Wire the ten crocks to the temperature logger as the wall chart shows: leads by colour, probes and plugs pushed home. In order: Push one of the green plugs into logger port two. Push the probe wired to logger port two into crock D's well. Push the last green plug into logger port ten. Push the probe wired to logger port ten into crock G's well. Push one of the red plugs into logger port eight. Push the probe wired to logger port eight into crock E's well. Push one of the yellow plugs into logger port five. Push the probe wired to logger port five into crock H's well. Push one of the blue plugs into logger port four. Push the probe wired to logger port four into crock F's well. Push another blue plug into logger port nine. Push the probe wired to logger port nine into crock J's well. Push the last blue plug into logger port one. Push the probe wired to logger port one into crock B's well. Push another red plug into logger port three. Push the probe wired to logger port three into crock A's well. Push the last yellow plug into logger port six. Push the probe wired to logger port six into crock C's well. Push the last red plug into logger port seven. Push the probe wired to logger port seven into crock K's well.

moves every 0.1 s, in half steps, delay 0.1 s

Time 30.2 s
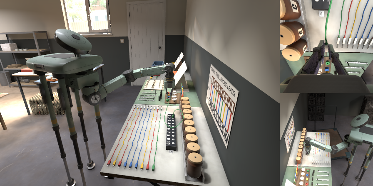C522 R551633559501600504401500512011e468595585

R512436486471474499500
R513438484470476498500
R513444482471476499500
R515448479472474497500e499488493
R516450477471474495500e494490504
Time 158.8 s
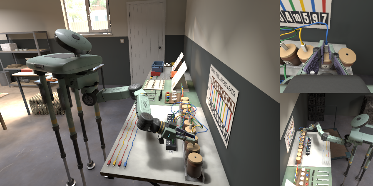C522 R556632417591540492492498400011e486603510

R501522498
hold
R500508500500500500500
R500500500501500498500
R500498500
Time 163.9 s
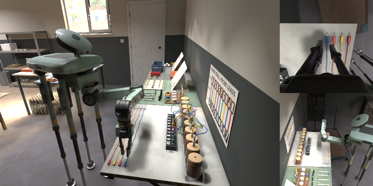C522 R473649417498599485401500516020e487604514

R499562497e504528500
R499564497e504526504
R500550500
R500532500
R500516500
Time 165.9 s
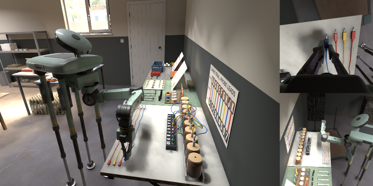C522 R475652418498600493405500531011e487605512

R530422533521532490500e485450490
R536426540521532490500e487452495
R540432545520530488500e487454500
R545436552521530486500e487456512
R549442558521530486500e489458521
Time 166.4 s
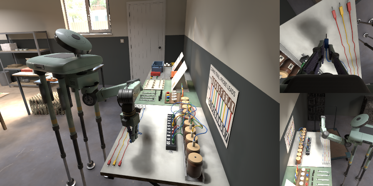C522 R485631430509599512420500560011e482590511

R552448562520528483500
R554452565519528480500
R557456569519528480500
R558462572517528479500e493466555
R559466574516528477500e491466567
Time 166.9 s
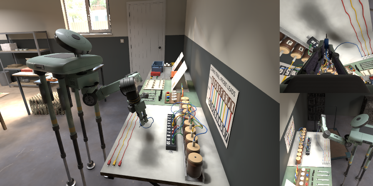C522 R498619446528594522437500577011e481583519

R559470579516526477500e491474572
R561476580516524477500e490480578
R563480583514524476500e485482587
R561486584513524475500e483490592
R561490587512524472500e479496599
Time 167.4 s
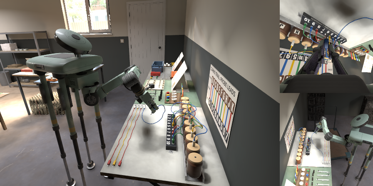C522 R515612469553581525458500591011e478576540

R560496586510524471500e476502602
R561500589510524471500e479528608
R558506585508522471500e482550607
R558512585506522470500
R557518587505522469500
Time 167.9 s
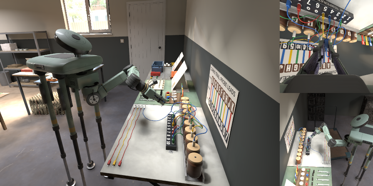C522 R531612492577561517479500598011e472581568

R554526588505522469500
R551536582503520468500
R546544577501520467500
R544556573501520467500
R537570568498518468500
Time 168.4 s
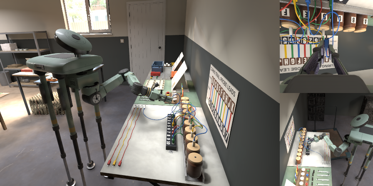C522 R546623517595532500500500600011e454601601

R528586552498514472500
R520596537499512479500
R509584518499508488500
R503562508498504495500
R501532503499500497500
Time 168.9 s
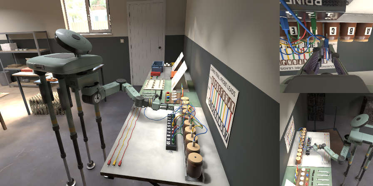C522 R550643525598516491510500600011e446623609

hold
hold
hold
R501518503497500501500
R501534503
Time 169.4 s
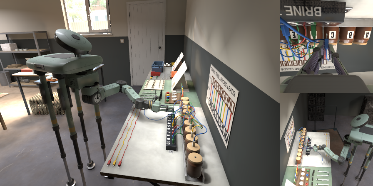C522 R550646526598516491509500600011e445627609

R501532503
R502522501
R502520501499500502500
R500522500
R502528501500500504500
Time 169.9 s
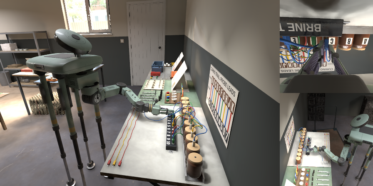C522 R550652526598515490509502600011e444632609

R502528501
R503526499501500507500
hold
R500506500500500504500
R500498500500500500500
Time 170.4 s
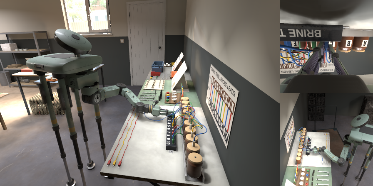C522 R550654526598516490510502600011e444634609

R500496500
hold
hold
R500496500501500498510
R500496500501500498509
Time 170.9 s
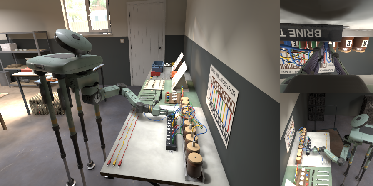C522 R550654526598516490510502600011e444633609

hold
hold
R488500501
R467496503
R445490506
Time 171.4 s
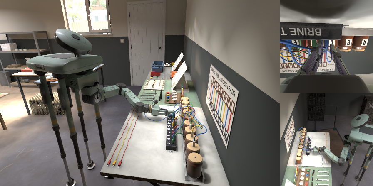C522 R547653526598515490510501600020e442633610

R431486508
R439478510499496506500
R462468514503488517500
R480462517504482527500
R487462518504480531500
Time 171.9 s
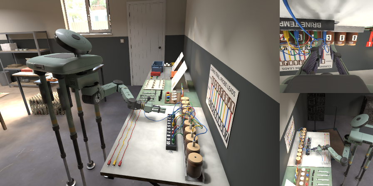C522 R535647529597523496504501600020e437627613

R488462523500478531500
R488462528497476532500
R487468529498476530500
R487472531496476530500
R485474535495474529500
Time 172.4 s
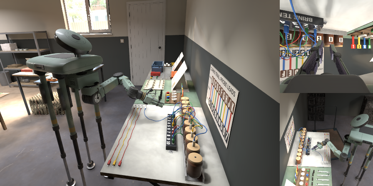C522 R531638537584552516481500598020e442606610

R484478537493474528500
R482486536494474526500
R481490538492472525500
R478492540491470522500
R475498541490470520500
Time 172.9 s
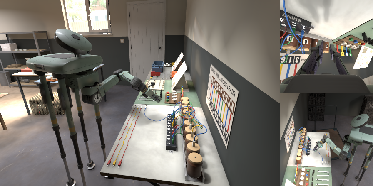C522 R526634546565570528459501591020e443600608

R470502541490470520500e494486499
R469506538490470520500e483462498
R469510538489468517500e478460500
R466514541488466514500e480480504
R465518538489466512500
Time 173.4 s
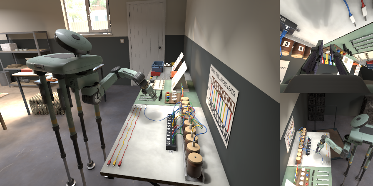C522 R517635557543583536435500576020e440594608

R466520537490466511500e485500508
R465522534490464511500e478480504
R467522530489464508500e477476502
R468524529491464504500e482492504
R470526525494464504500
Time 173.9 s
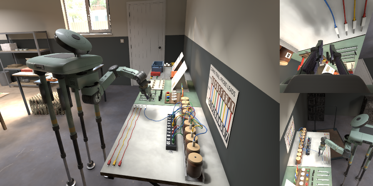C522 R508641566523590538414500551020e434591610

R472528520494462504500
R477526515496464503500
R483522512499466502500
R488516505499474502500
R494510504500484500500
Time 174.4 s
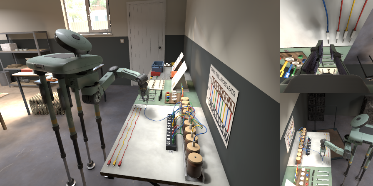C522 R502647571508591540402500520020e433593611

hold
R500500500500498500500
hold
hold
R500534500500498500500e504508500
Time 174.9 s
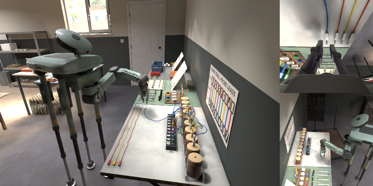C522 R501648571506591540401500515020e434594611

R500566500e504506500
R500568500500498500500e504494496
R500548500e504496497
R500530500e502504501
R500518500
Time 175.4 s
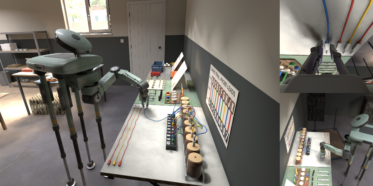C522 R501662571505591541401500513020e435594610

R500508500
hold
hold
R500502500499500502480
hold
hold
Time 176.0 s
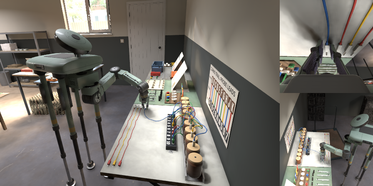C522 R501663571506591540401500513020e435595610

hold
hold
hold
hold
hold
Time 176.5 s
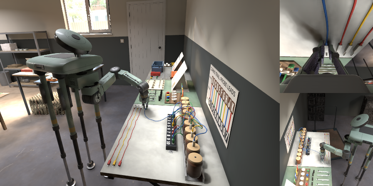C522 R501663571505591540401500513011e436595610

hold
hold
R505486498493494501500
R513466497486486502500
R523450498479478501500
R530440497475474501500
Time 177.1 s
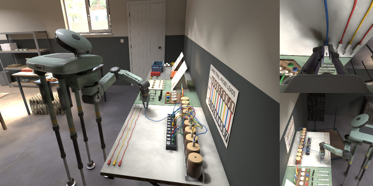C522 R503660571503593536400500508011e435595611

R536436496473472500500e504492496
R540436496474472498500e508490493
R544438497473474495500e510496494
R546438498473474495500e513498493
R548438497474472494500e515498492
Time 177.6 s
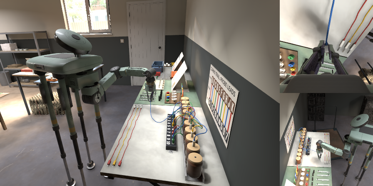C522 R512643570498599511401500483011e437594609

R551440497473474491500e518498491
R555442497473474491500e519498489
R558444496474474489500e520498488
R561444495475474487500e520498488
R564442494474474485500e520498488
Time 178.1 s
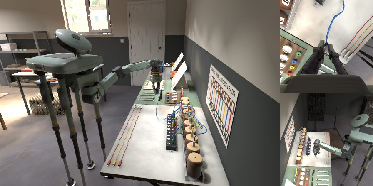C522 R527627569505599486409499459011e442593606

R564446494477474484500
R564448492477474484500
R567450491476474481500
R568452489477474479500e513502491
R567454487478476478500e511500492
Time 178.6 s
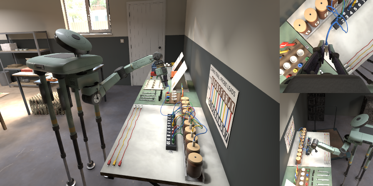C522 R545612567525591468421499438011e449593602

R569458483478476478500e510504494
R568462480479476476500
R567466478481476475500
R566474475479476474500
R563482473480476472500e504522506
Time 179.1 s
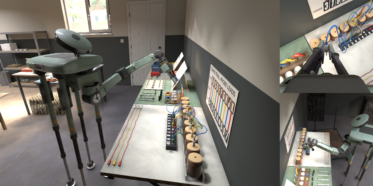C522 R563600563550576459437500422011e453594600

R558492469483476471500e495522511
R551506465483478471500e493528514
R539532462484480470500
R524560461486482470500
R508588466489488477500e470558532
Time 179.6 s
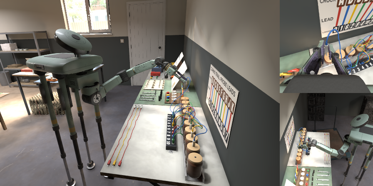C522 R578600555575554462455500411011e452602603

R496600476494494486500e477554524
R491590487496498494500e479548519
R493566492499500497500e491534509
R496532498
R498512499500500500500
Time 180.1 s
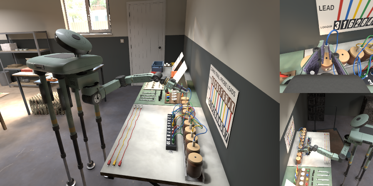C522 R579622549584541464461500408011e447614608

hold
hold
R500508500501500498500
R498516499
R497522501499500497500
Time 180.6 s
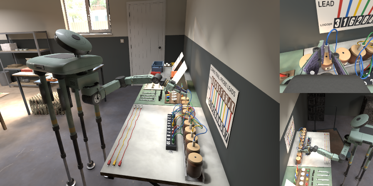C522 R578625549584541465461501408011e446616609

R499526502
R500530500500500500500
R501534498501500503500
R503534499502500505500
R504532500502500505500e506500496
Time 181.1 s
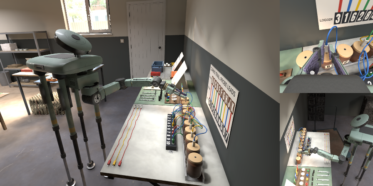C522 R578631549585540464461501408011e446621609

R503532499
R502534496
R501522498
hold
R502510501501500503500
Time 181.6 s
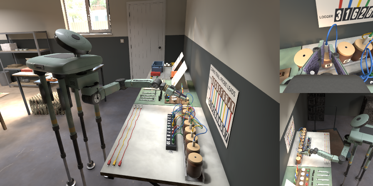C522 R578634549585540465461501408011e446622609

R500502500500500500500
R500500500
hold
hold
R500500500500500500510
R500500500500500500509
